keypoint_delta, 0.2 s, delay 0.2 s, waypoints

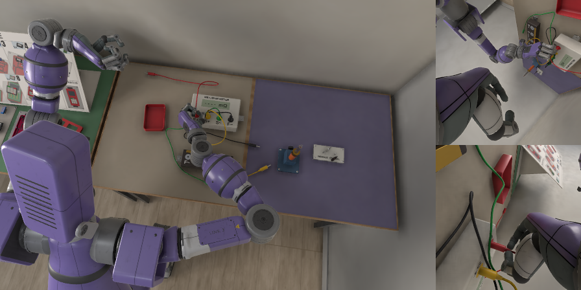R -70 985 485, 39 39 84, -91 -1 42, 0, tips 18 38 106, 18 57 108, 7 44 74, -10 40 66. L -262 717 549, 94 0 35, -33 -29 90, 10, tips 18 -29 107, 18 -65 108, 7 -43 74, -10 -40 66. Base. Camera 1068, 1 94 33, 100 -1 0

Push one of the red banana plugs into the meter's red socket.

R499500500506500498498501502t500505498i501495498m500500500r500500500 L500500500499499504502501496t500501500i500500500m500500500r500500500 B500500500
